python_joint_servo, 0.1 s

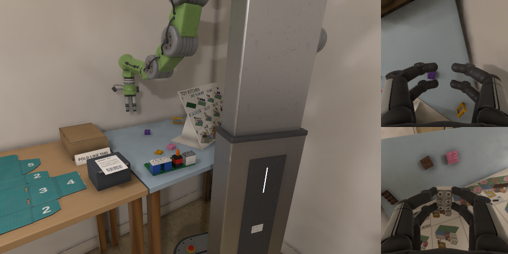R joints -16 -33 30 107 132 131 43, 315 -132 124, 0 -1 -100, -26 97 -1, 25, tips 19 -20 146, 18 21 146, -18 20 146, -18 -21 146. L joints 20 15 28 52 140 117 -61, 541 366 123, -1 0 -100, 100 -4 -1, 23, tips 19 19 130, 18 -20 130, -18 -19 131, -18 19 131. Torso joints 839. Base. Camera -695 445 467, 89 -31 -34, -32 -95 3
right.servo_j([-0.277, -0.575, 0.531, 1.866, 2.297, 2.294, 0.747])
right.gripper.move(0.025)
right.move_thumb(0.019, -0.020, 0.146)
right.move_index(0.018, 0.021, 0.146)
right.move_middle(-0.018, 0.020, 0.146)
right.move_ring(-0.018, -0.021, 0.146)
left.servo_j([0.349, 0.262, 0.494, 0.899, 2.452, 2.048, -1.073])
left.gripper.move(0.023)
left.move_thumb(0.019, 0.019, 0.130)
left.move_index(0.018, -0.020, 0.130)
left.move_middle(-0.018, -0.019, 0.131)
left.move_ring(-0.018, 0.019, 0.131)
torso.move(0.839)
base.move(0.000, 0.000, 0.000)

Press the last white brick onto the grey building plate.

right.servo_j([-0.417, -0.602, 0.519, 1.893, 2.321, 2.276, 0.744])
right.gripper.move(0.010)
right.move_thumb(0.019, 0.008, 0.132)
right.move_index(0.019, -0.019, 0.123)
right.move_middle(-0.017, -0.018, 0.124)
right.move_ring(-0.017, 0.018, 0.124)
left.move_index(0.018, -0.019, 0.130)
left.move_middle(-0.018, -0.019, 0.130)
left.move_ring(-0.018, 0.019, 0.130)
